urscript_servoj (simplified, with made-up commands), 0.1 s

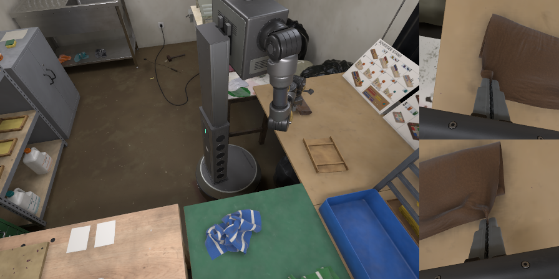R joints 3 10 -44 105 20 -95 39, 377 -119 872, 15 -4 -99, -24 -97 0, 2. L joints 65 16 -116 96 -49 -42 147, 447 102 872, 29 -7 -95, -24 -97 0, 2. Torso joints 944. Base. Camera -466 -912 1864, 21 60 -77, 93 -37 -4
right: servoj([0.0445, 0.1828, -0.7651, 1.8307, 0.3462, -1.6538, 0.6770])
right: rq_move(250)
left: servoj([1.1310, 0.2824, -2.0189, 1.6698, -0.8483, -0.7389, 2.5722])
left: rq_move(250)
set_torso([0.944])
set_base([0.000, 0.000, 0.0000])

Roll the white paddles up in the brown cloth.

right: servoj([0.0402, 0.1900, -0.7771, 1.8346, 0.3487, -1.6499, 0.6880])
right: rq_move(255)
left: servoj([1.1283, 0.2841, -2.0277, 1.6786, -0.8435, -0.7481, 2.5770])
left: rq_move(243)
set_base([0.000, 0.000, 0.0001])
